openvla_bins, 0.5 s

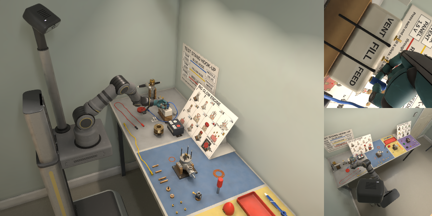R 45 -3 1768, 85 50 -18, 47 -55 69, 0, tips 12 31 90, 15 48 92, 6 38 53. Base. Camera 1108, 2 -82 -57

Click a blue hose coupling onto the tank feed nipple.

128 128 128 128 128 128 14 123 112 136 123 146 139 128 128 128 128 128 128
